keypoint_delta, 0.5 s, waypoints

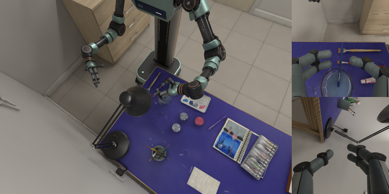R -356 797 434, 35 12 -93, 35 -94 1, 29, tips 0 -23 145, 12 22 147, -12 22 146. L 34 807 395, -71 60 37, 53 11 84, 33, tips 0 26 130, 12 -24 131, -12 -24 131. Camera 940, -5 92 39, 100 6 0

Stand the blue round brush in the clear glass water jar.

R500500500500500500500500500t500500500i500500500m500499500 L538441481513503522485497478t500513507i500487508m500487508
